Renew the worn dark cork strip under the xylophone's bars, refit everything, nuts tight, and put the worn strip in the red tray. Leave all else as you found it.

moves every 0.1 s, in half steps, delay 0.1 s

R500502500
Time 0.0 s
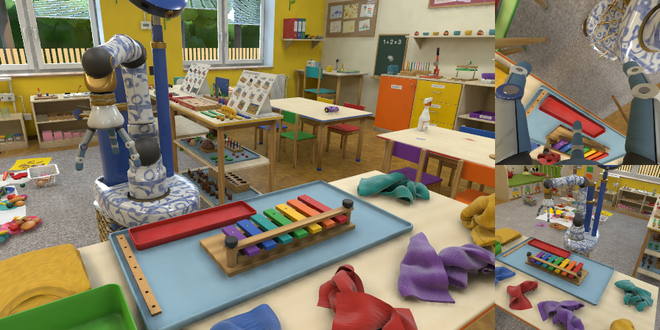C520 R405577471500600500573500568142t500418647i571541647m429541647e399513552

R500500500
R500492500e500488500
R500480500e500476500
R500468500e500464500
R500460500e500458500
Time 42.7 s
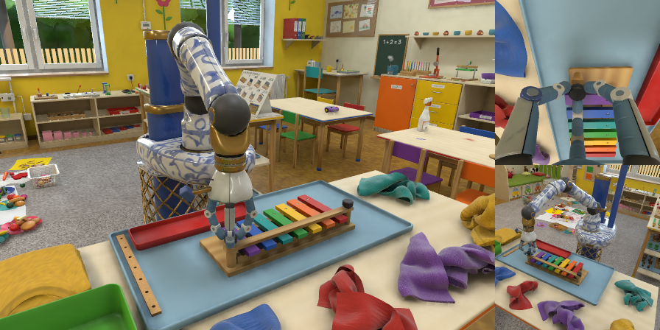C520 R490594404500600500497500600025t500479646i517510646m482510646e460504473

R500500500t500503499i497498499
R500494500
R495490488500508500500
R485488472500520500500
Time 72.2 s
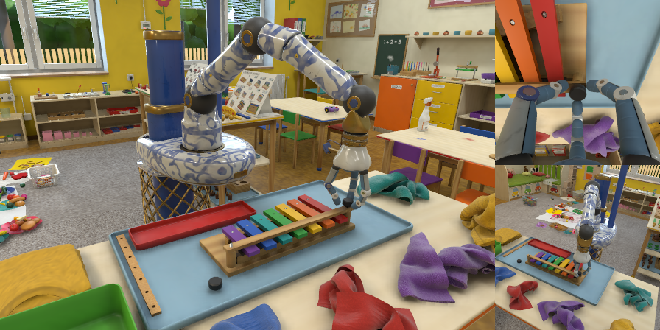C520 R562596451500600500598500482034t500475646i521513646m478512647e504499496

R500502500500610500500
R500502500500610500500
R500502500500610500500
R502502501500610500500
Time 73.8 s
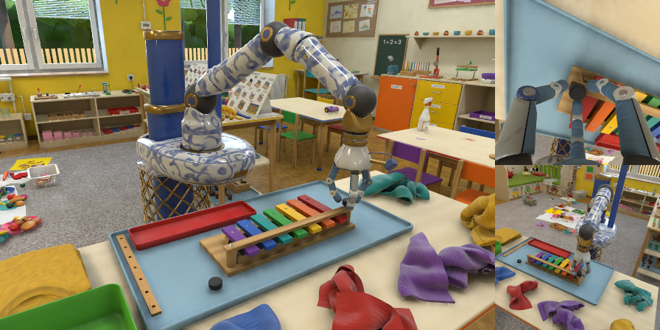C520 R562596451500600500409500459034t500475646i521513646m478512647e516501509

hold
Rt500502500i498499500m503499500
Rt500504500i496498500m505498500
Rt500504500
Rt500504500i496497500m505497500
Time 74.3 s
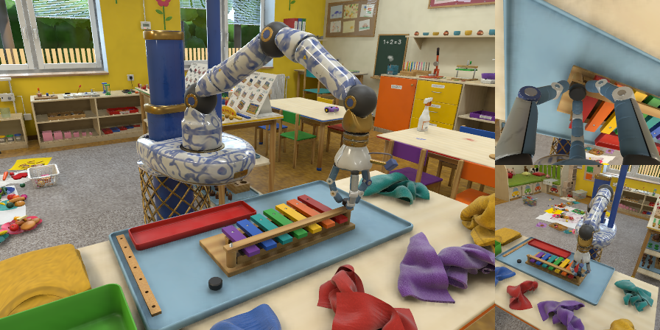C520 R562596451500600500409500459027t500478646i519511646m481511647e516501509

Rt500501500i500499500m501499499
Rt500503499i496497498m505497498
R500502500500492500500m505497497
R500502500500456500500t500504499i494497498m506496498
R500502500500418500500
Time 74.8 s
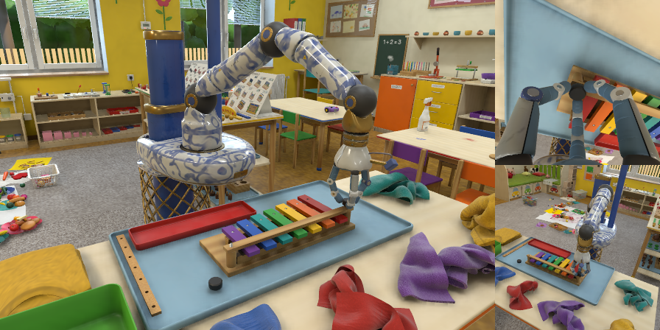C520 R562596451500600500411500454025t500480646i518510646m482510647e516501508

R500502500500398500500m507497498
R500502500500392500500t500504498i495496498m508498497
R500502500500394500500t500505498i495495497m509498496
R499502502500394500500
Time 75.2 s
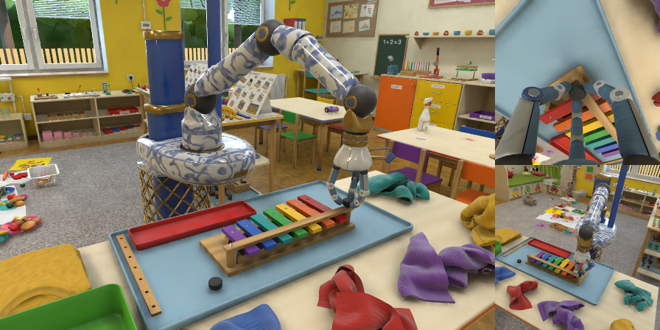C520 R562596451500600500466500406024t500480646i517511646m482509647e512500504

R499502502500392500500i494495497
R500502500502392501500
R500502500502392501500
R500502500500394500500
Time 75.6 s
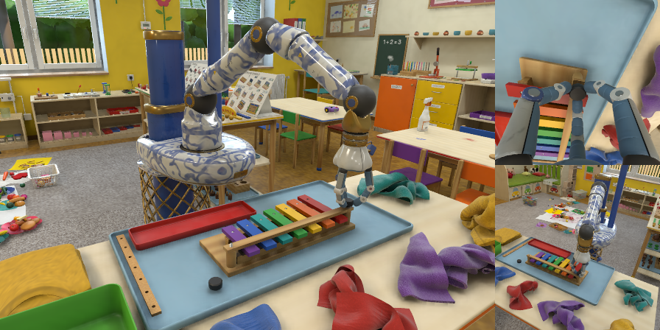C520 R562596451500600500543500410024t500481646i517510646m483510646e508499500

R499502502500394500500
R497502501500396500500
R497502501500394500500
R500502500500392500500
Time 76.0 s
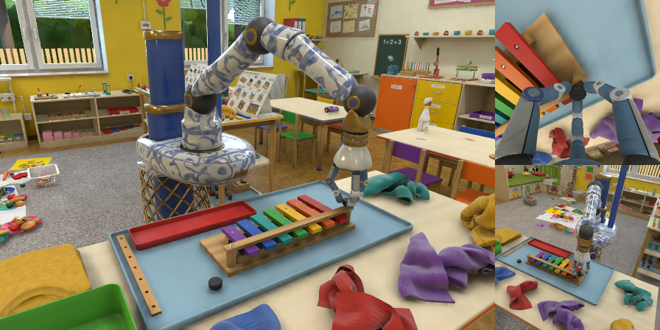C520 R562596451500600500594500467024t500481646i517511646m482510646e504499496

R500502500500392500500
R500502500500394500500
R497502501500394500500
R498502499500394500500
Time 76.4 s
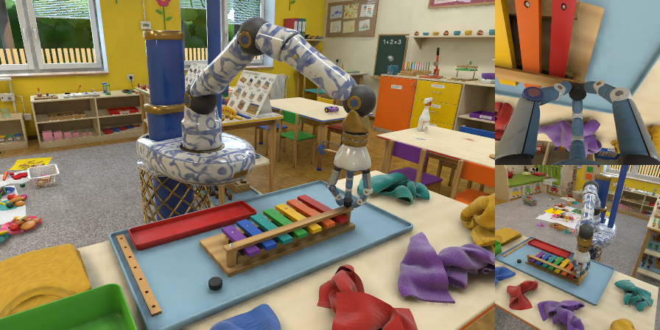C520 R562596451500600500590500544024t500481646i517510646m482510646e500500492

R500502500500394500500
R500502500499394502500
R499502502500394500500
R500502500500392500500
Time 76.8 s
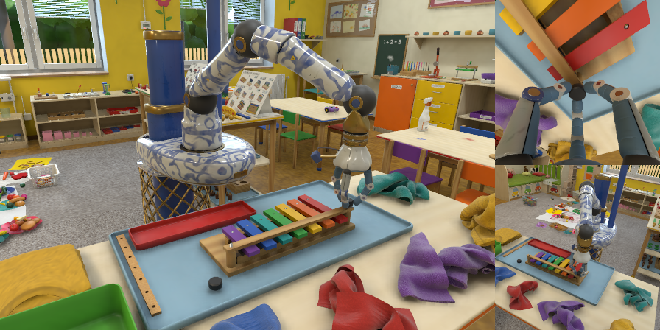C520 R562595451500600500532500595024t500481646i517510646m482510646e497502488

R498502499500394500500m509498497
R500502500500394500500
R500502500500394500500
R500502500500402500500
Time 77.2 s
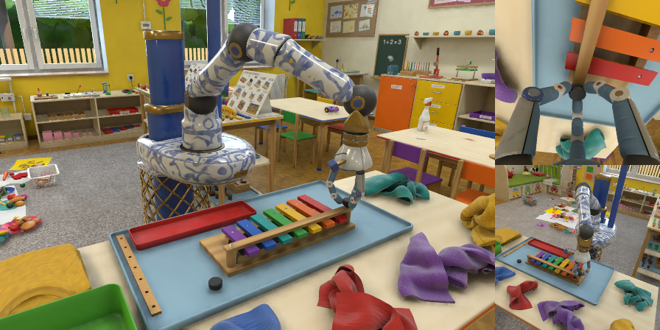C520 R562595451500600500455500589024t500481646i517510646m483510647e494504484

R499502502500438500500
R498502499500476500500
Rt500504498i495496498m507499498
Rt500503498i496497498m506500498
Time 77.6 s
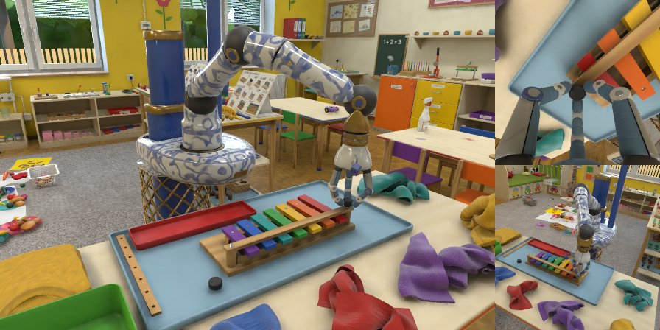C520 R562595451500600500425500566024t500480646i517510646m483510647e493505482

Rt500503499i497498499m505499499
R500502500500502500500t500501500i499499500m502500500
R500502500500508500500t500500501i501500500m499500500
R499502502500526500500t500499500i501501500
R499502502500548500500t500498499i502501499m498501499
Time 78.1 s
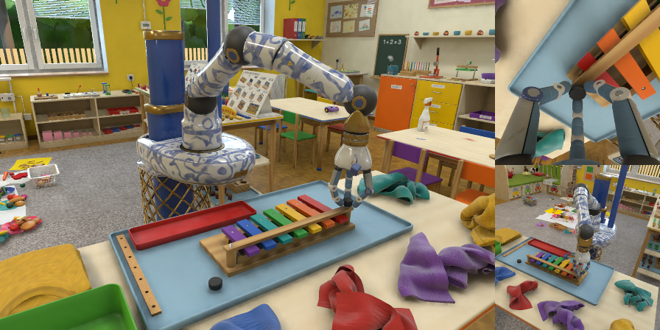C520 R562595451500600500429500570026t500479647i518510647m481511647e493505483

R500502500500578500500t500498499
R498502499500606500500t500497500i503502500m497502500
R500502500500616500500
R500502500500618500500
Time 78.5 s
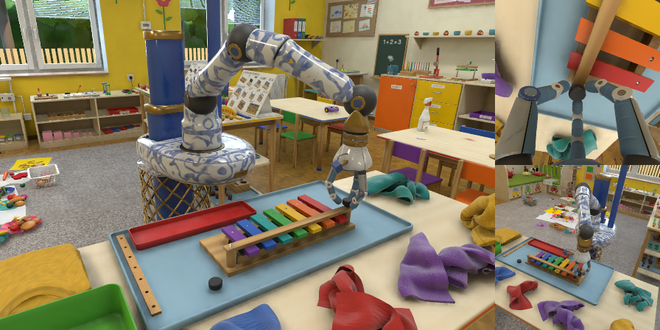C520 R562595451500600500484500599031t500476646i520512646m479512647e496503486

R500502500500620500500
R499502502500620500500
R499500502500620500500
R500502500500620500500
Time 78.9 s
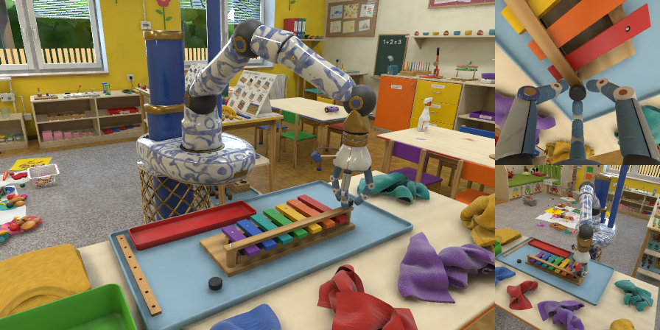C520 R562595451500600500566500575034t500475647i521512646m478513647e500500491

R500502500500620500500
R500502500500620500500
R500502500500618500500
R502502501500620500500
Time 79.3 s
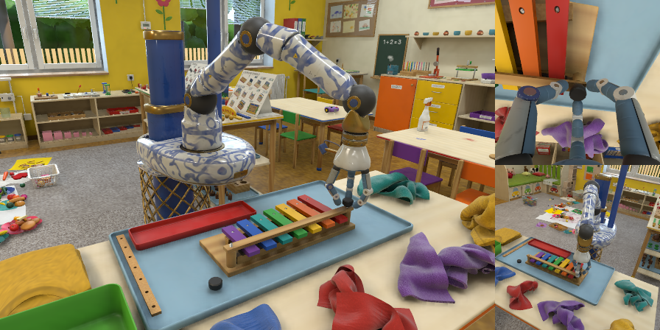C520 R562595451500600500600500496034t500475647i521512646m478513647e504499496

R502502501500620500500
R500500500500620500500
R500502500500618500500
R500502500500618500500
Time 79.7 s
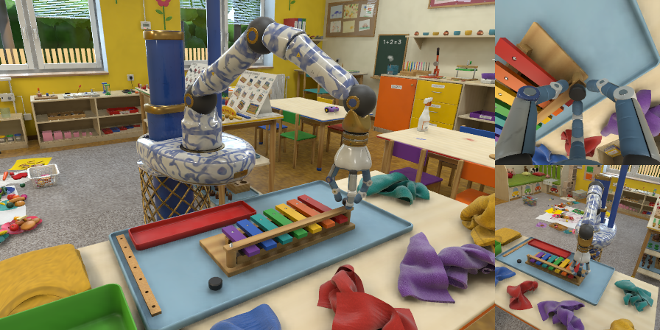C520 R562595451500600500560500420034t500475647i521512646m478513647e508499501

R500502500500620500500
R500502500500618500500
R500502500500620500500
R500502500500620500500
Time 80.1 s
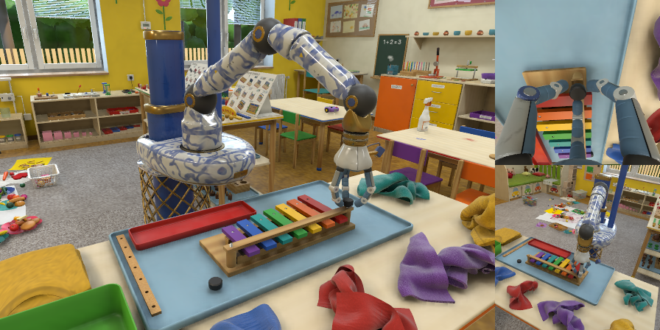C520 R562595451500600500476500403034t500475647i521512646m478513647e513500505

R500502500500618500500
R500502500500612500500
R500502500497570501500
R498502499497526501500
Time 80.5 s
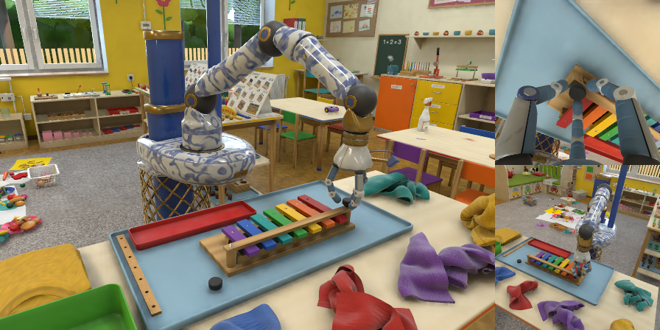C520 R562595451500600501413500451034t500475647i521512646m478513647e516501509

R498502499500504500500
hold
Rt500503500i498499500m503498500
Rt500505500i496498500m505497500
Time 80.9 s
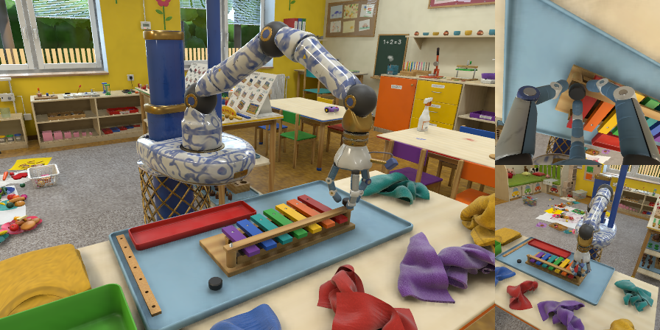C520 R562595451500600500410500456034t500475647i521512646m478513647e516501509

Rt500505500
Rt500505500i496498500m504497500
Rt500502499i499499499m503498498
R500502500t500504498i496497498m506497497
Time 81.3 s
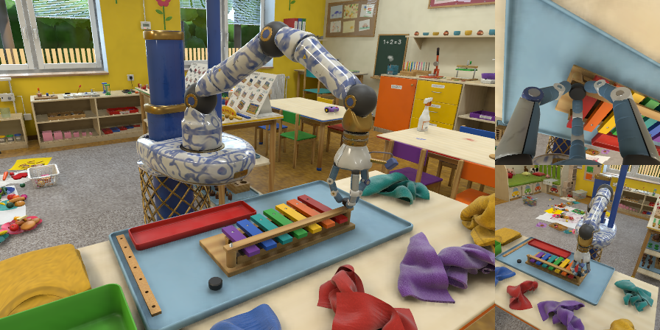C520 R562595451500600500410500455025t500480647i518511647m482510647e516501509

R500502500500492500500
R500502500500456500500t500505498i495497498m506496497
R500502500500420500500
R499502502500400500500m507496497
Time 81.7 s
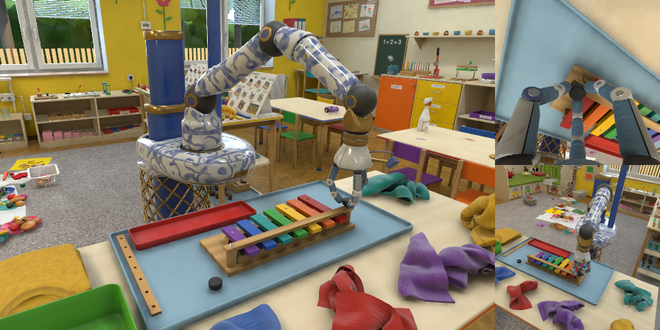C520 R562595451500600500428500431024t500480646i517510646m482510646e515501507

R499502502500396500500t500505498i495496498m508496497
R499502502500394500500t500506498i494496498
R499502502500396500500
R499502502502396501500
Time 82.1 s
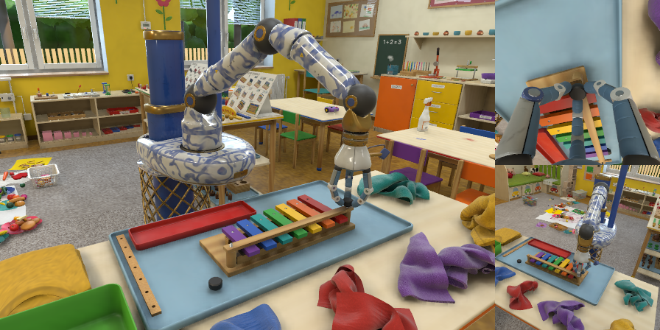C520 R562595451500600500497500400024t500481646i517511646m483510647e511499504

R498502499502396501500i494495497
R498502499500394500500
R497502501500396500500
R497502501500396500500
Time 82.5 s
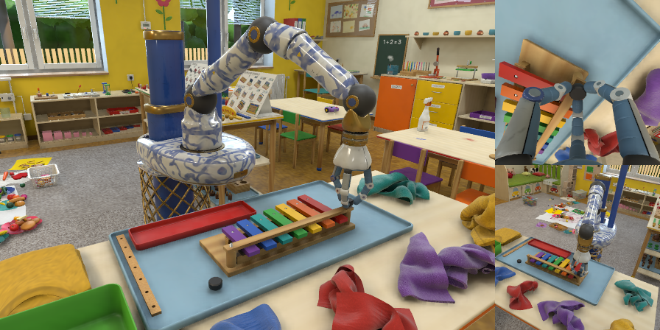C520 R562595451500600500568500426023t500481646i517511646m483510647e507499499

R498502499502394501500
R498502499502394501500
R498502499500396500500
R497502501500396500500
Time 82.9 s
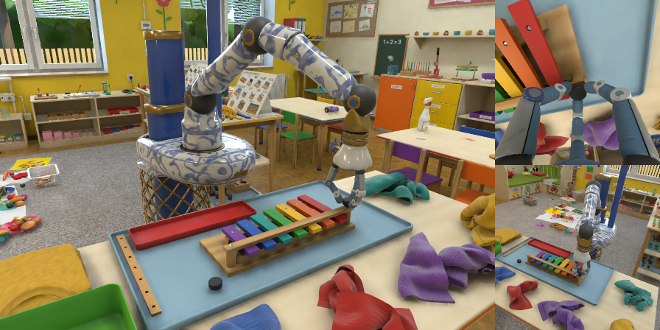C520 R562595451500600500600500495023t500481646i517511646m483510647e503499495

R500502500500396500500
R500502500500396500500
R498502499500396500500
R498502499500396500500
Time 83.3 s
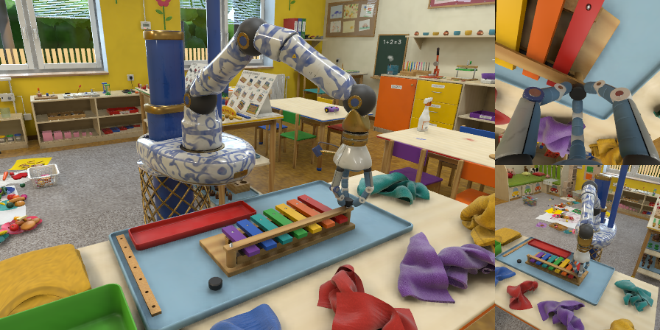C520 R562595451500600500575500566023t500481646i516511646m482510647e500500491

R500502500500396500500
R500502500500396500500
R500504500500396500500m509495496
R500502500500396500500
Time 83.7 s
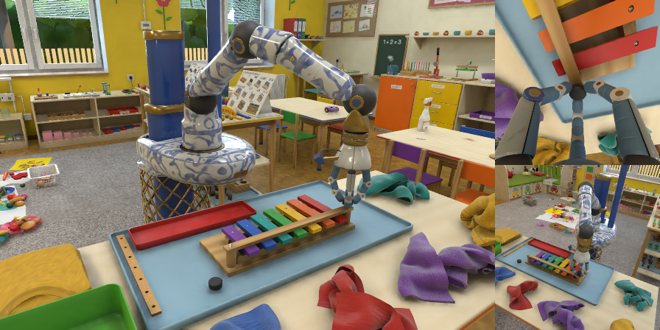C520 R562595451500600500507500600023t500481646i517510646m483510647e496502487

R500502500500394500500
R500504500500396500500
R500502500500404500500
R500500500500440500500
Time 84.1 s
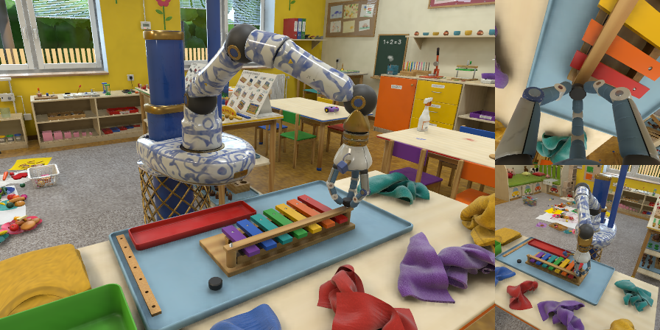C520 R562595451500600500437500577023t500481646i517510646m483510647e494505483

R500498500500478500500
R500498500500496500500t500504498i494497498m507496497
Ri495498498m506497497
hold
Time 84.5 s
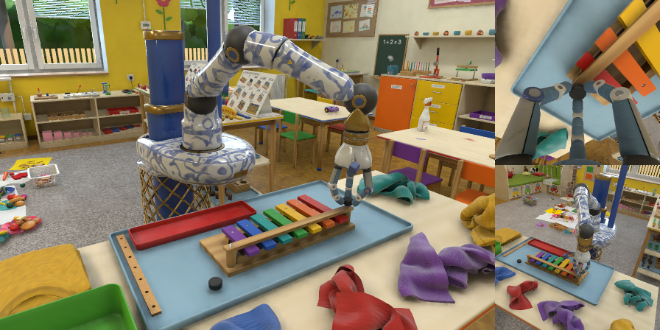C520 R562594451500600500429500570024t500481646i517510646m483510647e493505483

Rt500504499
R500500500m506496498
R500496500
R502490501500502500500
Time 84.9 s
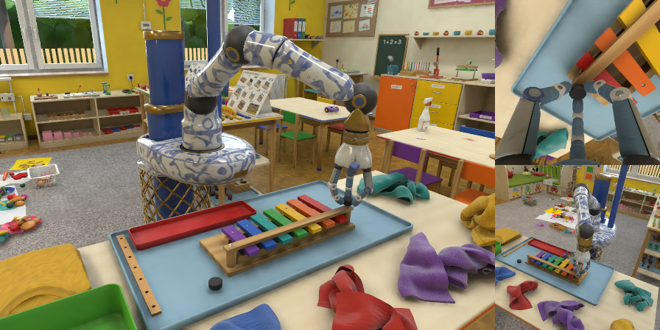C520 R562594451500600500429500570024t500481647i517510646m483510647e493505483

R509480500500512500500
R520474497500528500500
R545482492500554500500
R565500488500578500500
